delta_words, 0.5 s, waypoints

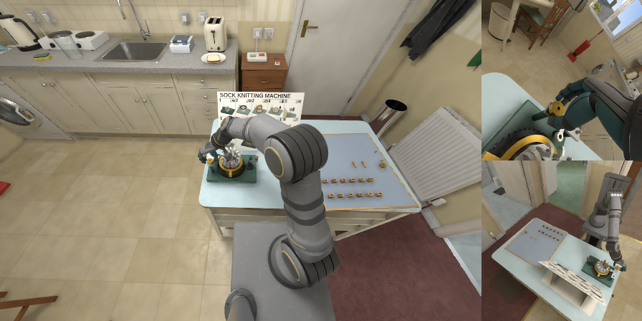R -135 573 412, 1 100 1, -100 1 6, 32, tips 12 17 105, 20 61 105, 5 61 105. Base. Camera 699, 0 81 58, 100 0 0

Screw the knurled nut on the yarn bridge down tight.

R right 1 away 1 tipnear 1 ccw 73 tipleft 1 close 1t500500500i500499501m500500500 B500500500
